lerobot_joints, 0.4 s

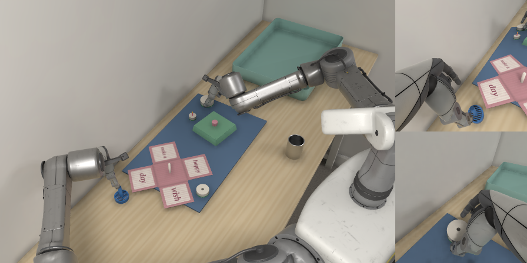R joints 70 55 -89 94 33 -67 144, 796 -288 839, 41 25 -88, 52 -86 0, 41, tips 12 10 134, 16 89 135, 7 47 80, -11 43 71. L joints 53 63 -45 89 -99 57 -161, 674 223 909, -8 -24 -97, -95 31 0, 47, tips 11 -6 133, 16 -91 133, 7 -47 80, -11 -44 71. Torso joints 644. Base. Camera -59 542 1850, 52 -47 -71, -68 -74 -1
{"right_j1.pos": 69.9, "right_j2.pos": 55.5, "right_j3.pos": -88.6, "right_j4.pos": 94.0, "right_j5.pos": 33.0, "right_j6.pos": -66.7, "right_j7.pos": 144.0, "right_grip.pos": 40, "right_thumb_x.pos": 12.0, "right_thumb_y.pos": 10.5, "right_thumb_z.pos": 133.9, "right_index_x.pos": 16.4, "right_index_y.pos": 88.7, "right_index_z.pos": 135.3, "right_middle_x.pos": 6.6, "right_middle_y.pos": 47.2, "right_middle_z.pos": 79.8, "right_ring_x.pos": -10.7, "right_ring_y.pos": 43.4, "right_ring_z.pos": 71.0, "left_j1.pos": 53.4, "left_j2.pos": 62.6, "left_j3.pos": -44.8, "left_j4.pos": 89.1, "left_j5.pos": -98.5, "left_j6.pos": 56.7, "left_j7.pos": -161.1, "left_grip.pos": 45, "left_thumb_x.pos": 11.4, "left_thumb_y.pos": -6.1, "left_thumb_z.pos": 133.2, "left_index_x.pos": 16.3, "left_index_y.pos": -91.2, "left_index_z.pos": 133.0, "left_middle_x.pos": 6.7, "left_middle_y.pos": -47.0, "left_middle_z.pos": 80.3, "left_ring_x.pos": -10.7, "left_ring_y.pos": -43.6, "left_ring_z.pos": 71.4, "t1.pos": 644.2, "forward.pos": 0.0, "left.pos": 0.0, "turn_left.pos": 0.0}

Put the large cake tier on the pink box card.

{"right_j1.pos": 70.0, "right_j2.pos": 54.9, "right_j3.pos": -90.2, "right_j4.pos": 93.2, "right_j5.pos": 32.3, "right_j6.pos": -65.6, "right_j7.pos": 145.4, "right_grip.pos": 32, "right_thumb_x.pos": 13.2, "right_thumb_y.pos": 14.6, "right_thumb_z.pos": 133.9, "right_index_x.pos": 16.4, "right_index_y.pos": 80.8, "right_index_z.pos": 135.3, "right_middle_x.pos": 6.6, "right_middle_y.pos": 47.2, "right_middle_z.pos": 79.7, "right_ring_x.pos": -10.7, "right_ring_y.pos": 43.5, "right_ring_z.pos": 70.9, "left_j1.pos": 53.5, "left_j2.pos": 62.7, "left_j3.pos": -44.7, "left_j4.pos": 89.2, "left_j5.pos": -98.4, "left_j6.pos": 56.8, "left_j7.pos": -161.1, "left_grip.pos": 24, "left_thumb_x.pos": 14.9, "left_thumb_y.pos": -22.7, "left_thumb_z.pos": 122.6, "left_index_x.pos": 17.3, "left_index_y.pos": -75.6, "left_index_z.pos": 123.6, "left_middle_x.pos": 7.1, "left_middle_y.pos": -47.5, "left_middle_z.pos": 80.9, "left_ring_x.pos": -10.5, "left_ring_y.pos": -43.1, "left_ring_z.pos": 71.6, "t1.pos": 642.4, "forward.pos": 0.0, "left.pos": 0.0, "turn_left.pos": 0.0}
